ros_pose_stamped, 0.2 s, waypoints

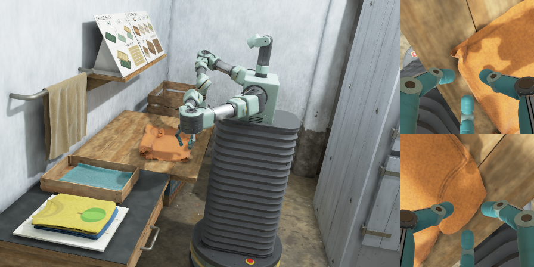R 349 -124 886, 10 0 -100, -98 -16 -9, 41, tips 0 -28 147, 25 15 147, -25 15 147. L 337 207 885, 2 0 -100, 99 16 2, 37, tips 0 26 147, 23 -13 147, -23 -13 147. Base. Camera 106 1920 1593, 9 -93 -35, -98 -14 11
right_pose: {position: {x: 0.3494, y: -0.1243, z: 0.8861}, orientation: {x: -0.761, y: 0.647, z: -0.037, w: 0.030}}
right_gripper: {position: 0.0414}
right_thumb: {thumb_x: 0.0000, thumb_y: -0.0284, thumb_z: 0.1466}
right_index: {index_x: 0.0247, index_y: 0.0146, index_z: 0.1467}
right_middle: {middle_x: -0.0250, middle_y: 0.0148, middle_z: 0.1467}
left_pose: {position: {x: 0.3373, y: 0.2068, z: 0.8845}, orientation: {x: 0.649, y: 0.761, z: 0.007, w: 0.007}}
left_gripper: {position: 0.0368}
left_thumb: {thumb_x: 0.0000, thumb_y: 0.0263, thumb_z: 0.1470}
left_index: {index_x: 0.0229, index_y: -0.0134, index_z: 0.1469}
left_middle: {middle_x: -0.0230, middle_y: -0.0130, middle_z: 0.1466}
base: {forward: 0.0000, left: 0.0000, turn_left: 0.000}

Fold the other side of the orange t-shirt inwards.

right_pose: {position: {x: 0.3348, y: -0.1252, z: 0.8675}, orientation: {x: -0.761, y: 0.646, z: -0.044, w: 0.036}}
right_gripper: {position: 0.0412}
right_index: {index_x: 0.0249, index_y: 0.0146, index_z: 0.1471}
right_middle: {middle_x: -0.0246, middle_y: 0.0147, middle_z: 0.1466}
left_pose: {position: {x: 0.3240, y: 0.2059, z: 0.8658}, orientation: {x: 0.649, y: 0.760, z: 0.008, w: 0.009}}
left_gripper: {position: 0.0371}
left_index: {index_x: 0.0233, index_y: -0.0135, index_z: 0.1470}
left_middle: {middle_x: -0.0229, middle_y: -0.0129, middle_z: 0.1468}
base: {forward: 0.0000, left: 0.0002, turn_left: 0.000}
